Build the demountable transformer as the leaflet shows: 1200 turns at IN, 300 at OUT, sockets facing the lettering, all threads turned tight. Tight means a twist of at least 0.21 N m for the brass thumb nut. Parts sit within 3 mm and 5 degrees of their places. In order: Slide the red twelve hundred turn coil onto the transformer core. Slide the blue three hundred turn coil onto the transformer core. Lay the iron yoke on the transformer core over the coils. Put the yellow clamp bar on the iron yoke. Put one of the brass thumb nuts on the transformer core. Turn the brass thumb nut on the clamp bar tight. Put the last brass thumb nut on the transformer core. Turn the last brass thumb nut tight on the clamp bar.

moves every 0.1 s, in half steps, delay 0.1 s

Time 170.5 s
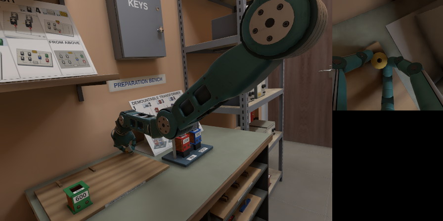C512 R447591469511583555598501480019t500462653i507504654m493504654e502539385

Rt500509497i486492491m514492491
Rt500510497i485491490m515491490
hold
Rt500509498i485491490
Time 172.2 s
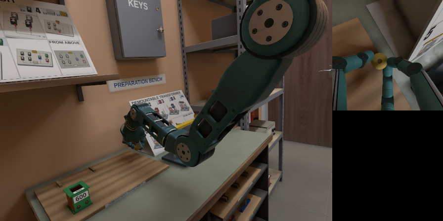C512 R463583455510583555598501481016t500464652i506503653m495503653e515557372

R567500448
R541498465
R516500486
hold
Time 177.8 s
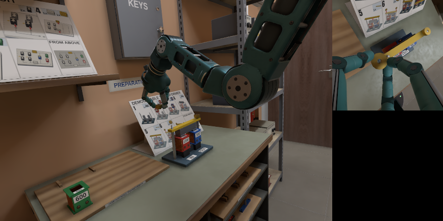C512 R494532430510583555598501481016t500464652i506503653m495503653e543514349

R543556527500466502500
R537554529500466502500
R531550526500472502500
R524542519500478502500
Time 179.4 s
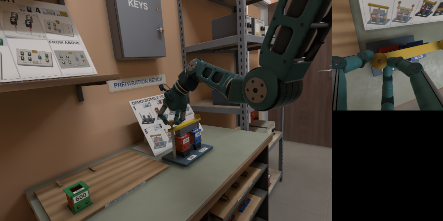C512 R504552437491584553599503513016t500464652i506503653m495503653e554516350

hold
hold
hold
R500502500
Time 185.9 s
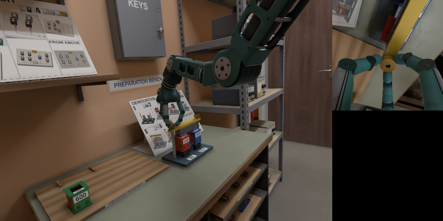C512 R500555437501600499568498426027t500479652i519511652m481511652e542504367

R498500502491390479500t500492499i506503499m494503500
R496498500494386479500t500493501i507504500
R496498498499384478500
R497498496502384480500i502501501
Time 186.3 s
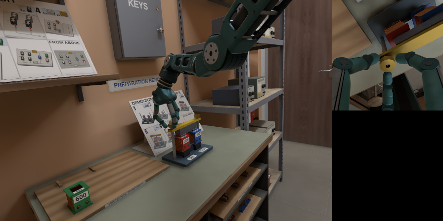C512 R500555437517599499598483490038t500472652i523513651m476514652e538492377

R500496496503384488500
R502498496502386496500
R504498499500386500500
R504500499500386500500
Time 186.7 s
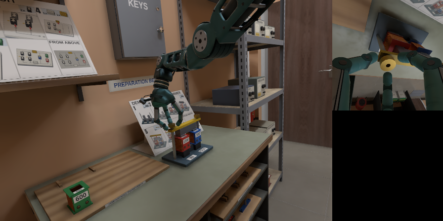C512 R500554436521597516577474558041t500471653i526515652m475514652e533485381

R504500500500386500500
R502500500498386500500
R502498500498384498500
R502498500500384498500
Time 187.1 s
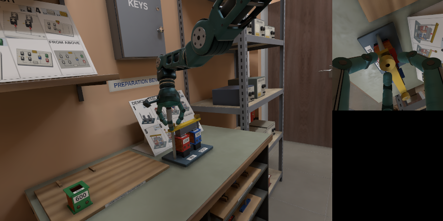C512 R500554437499597526499474597041t500471653i525515652m475514652e532482382

R502500500500386500500
R502500500500386500500
R502500502500386500500
R502500502500386500500
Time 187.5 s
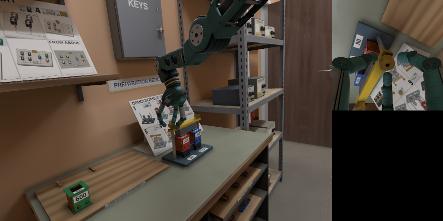C512 R500554437480597517428474564041t500471653i525515652m475514652e531482382

R500500504500384500500
R500500502502384500500
R498500502502386498500
R498500502502386498500
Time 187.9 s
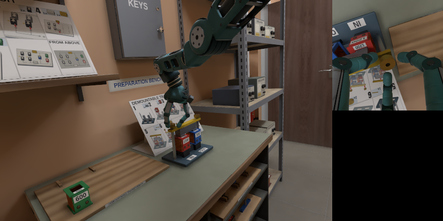C512 R500554437473596499404473499041t500471653i525515652m475514652e532484381

R496500503500384500500
R498502502500386500500
R498500502500386500500
R498500502502386500500
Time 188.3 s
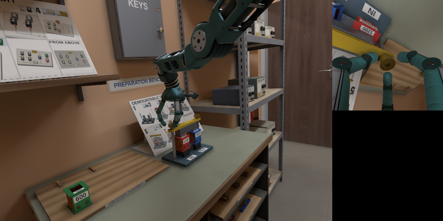C512 R500554437485596478444474422041t500471653i525515652m475514652e532486379

R496500501502386502500
R496500500500394502500
R498500500500432500500
R502500500502474500500
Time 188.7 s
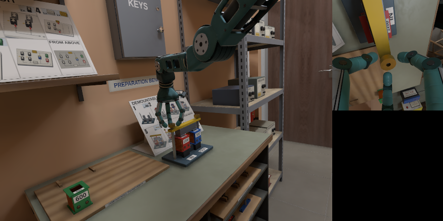C512 R500554437505596474519473405041t500471653i525515652m475514652e533488378

R502500500
R502500500500500500500
hold
hold
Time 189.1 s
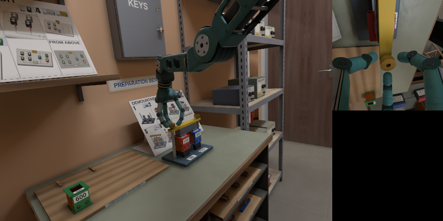C512 R500554437508597476530474408041t500471653i525515652m475514652e533488378

R500500498500502500500t500503500i498499500m501499501
R500502498500504500500t500505500i496498500m503498501
R500502500500504500500t500505500i496498500m504498500
R500500500500506500500t500505500i496498500m505497500
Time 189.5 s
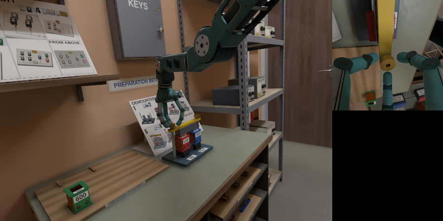C512 R500554437508597475528474408038t500473653i524514652m476514653e533488378

R500500500500508500500t500505500i496498500m505497500
R502502500500518500500t500505500i496498500m505497500
R502502500498556500500t500501500i496498500m505497500
R504500499498596500500t500501499i499500499m502499499
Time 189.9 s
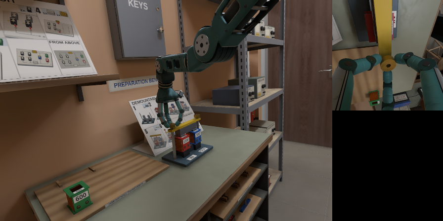C512 R500555437506597475522474406027t500479653i520511653m481511653e533488378

R506500497500618500500t500505498i495497498m506497497
R504502497500622498500t500510496i491494495m509494495
R504500497500622498500t500512495i488493494m513493493
R503500494500622500500m512493494
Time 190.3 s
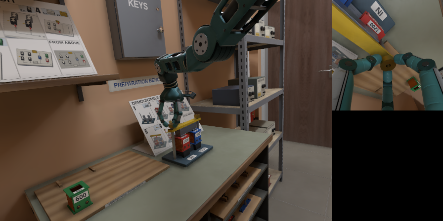C512 R500555437486596478450474418025t500479653i519511652m482510653e533487379

R501500494500624500500
R501498494498624500500i489493495
R499498494498622500500i489493495
R497498494498622500500
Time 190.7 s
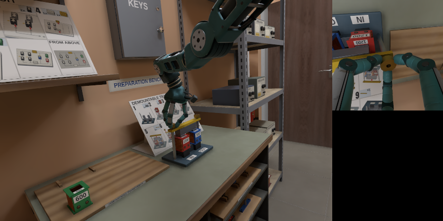C512 R501555437474596497404474488024t500480652i518510652m483510652e532484380

R497498494498622500500
R495498495500622500500
R495498495500622502500
R494498497500622502500
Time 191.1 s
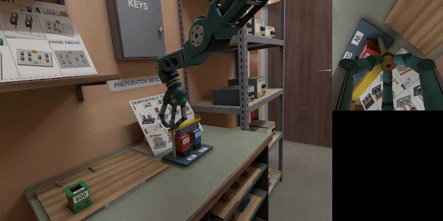C512 R501555437482597518430474567024t500480652i518510652m483510652e531481382

R492498499500622502500
R492498501500622502500i489492494m511493494
R494498501500622502500i489492494m511493494
R494498503500622502500i489492494m511493494
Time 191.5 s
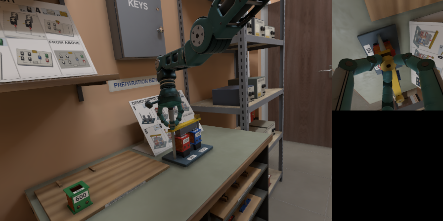C512 R500555436500597526497474597024t500480652i518510652m483510652e532482382

R493498505500622500500i489492494m511493494
R495498505502622500500i489492494m511492494
R495498505502624500500i490492495m511492494
R497498506502622500500i490492495m511492494
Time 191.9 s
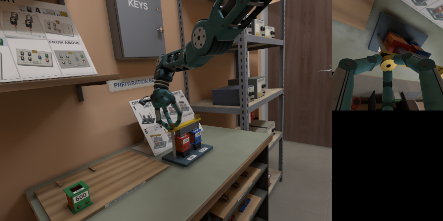C512 R500555436522597514579474555024t500480652i518510652m483510652e533484381

R499498506502622500500i490492494m511492494
R501498506502622500500i489492494m511492494
R501498506502622500500i489492494m511492494
R501498504502614500500i490492494m511492494
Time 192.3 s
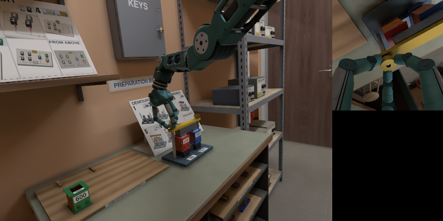C512 R500555437525596492592474472024t500480652i518510652m483510652e534487379

R502498502502572500500i490492494m511492494
R500498502502528500500i490491494m511492494
Ri489491494m511492494
Ri489491494m511492494
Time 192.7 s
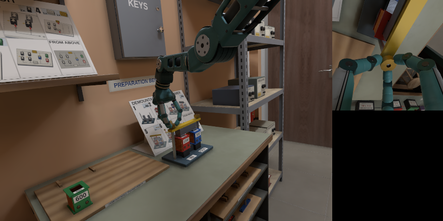C512 R500555437517597481565475428024t500480652i518511652m483510652e534488378

Rt500508497i492493496m508494496
R500496500498496500500t500503499i497498499m503498499
R502494500498494500500t500499500i501500500m499500500
R502496500500490500500t500499500m499501500
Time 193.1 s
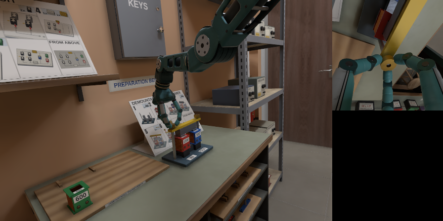C512 R500555437517597481565474429025t500479653i519511652m482510653e534488378

R500496500500478498500t500498499i501501499m499501499
R500500496498442498500t500498500i502501500m499501499
R499500494498402500500t500494500i505503500m495503499
R501502494500382500500t500494500i506503500m494504499
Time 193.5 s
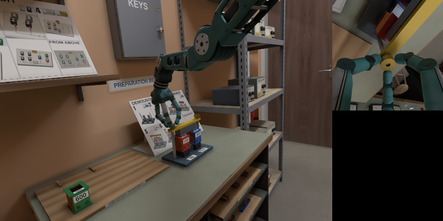C512 R500554437523596487583473451030t500477652i521512652m480512652e534488379

R499500496500378502500t500495500i504502500m495503500
R500500496500378500500
R500500496500378500500
R502500496498376500500
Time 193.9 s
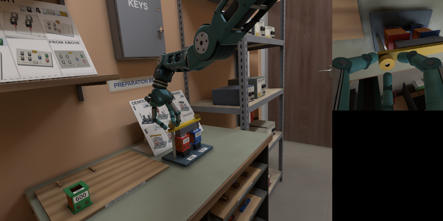C512 R500554437525596510590473533041t500471652i525514652m474515652e534487380

R502498496498378500500
R504500499498378500500
R502500498500378500500
R504498499500378500500
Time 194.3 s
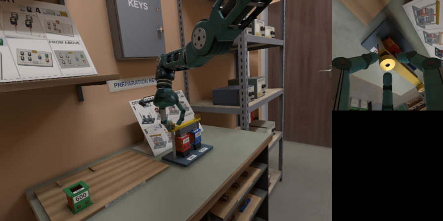C512 R500554437508597525530474592041t500471652i525514652m474515652e533484381

R504500499498378500500
R502500500498378500500
R502500502500378500500
R502500502500378498500
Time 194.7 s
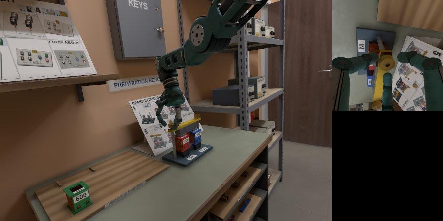C512 R500554437485597522448474582041t500471652i525514652m474515652e532481382

R502500502500378498500
R500498502500376500500
R500500502500376500500
R500500504502378500500
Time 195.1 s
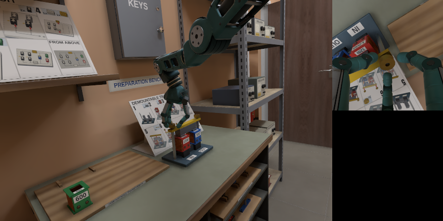C512 R500554437474596502404474511041t500471652i525514652m474515652e531482382

R498500504502378500500
R498500502502378500500
R496500501502378500500
R498502502500378500500
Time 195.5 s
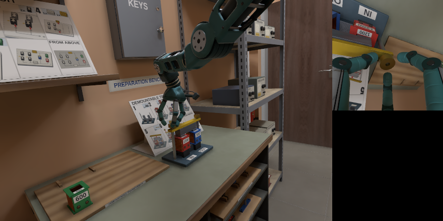C512 R500554437481596481432474432041t500471652i525514652m474515652e532485380

R496500501500378500500
R496498501502378500500
R496500500502386500500
R500500500502428500500
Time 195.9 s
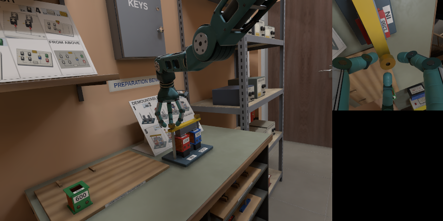C512 R500554437503596474509474404041t500471652i525514652m474515652e533487379

R502500500500472502500
hold
hold
R500502500500504500500t500502500i498499500m502499500
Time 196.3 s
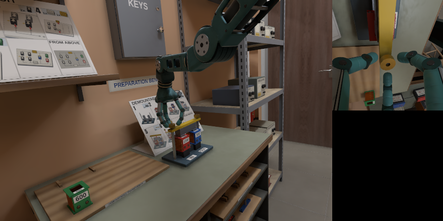C512 R500554437508597475530474408041t500471652i525514652m474515652e533488378

R500502500500506500500t500505500i496498500m504498500
hold
R500500500500506500500t500505500i496498500m504498500
R502502500500508500500t500505500i496498500m504498500
